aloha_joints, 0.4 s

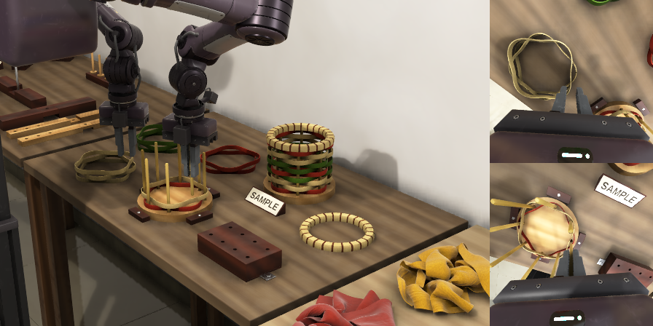R joints 71 26 -109 103 -66 -23 138, 347 -74 112, 0 0 -100, 45 -89 0, 6. L joints 73 46 -120 106 -51 -23 9, 343 201 72, 0 0 -100, 69 -73 0, 18. Torso joints 900. Base. Camera -565 -1444 821, 56 73 -39, 79 -61 -1
[1.266, 0.801, -2.097, 1.852, -0.884, -0.401, 0.152, 0.17, 1.239, 0.458, -1.911, 1.806, -1.158, -0.405, 2.415, 0.05, 0.900, 0.000, 0.000, 0.000]

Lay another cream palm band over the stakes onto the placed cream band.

[1.256, 0.775, -2.124, 1.817, -0.847, -0.396, 0.144, 0.17, 1.225, 0.455, -1.920, 1.789, -1.140, -0.414, 2.399, 0.00, 0.901, 0.000, 0.000, 0.000]
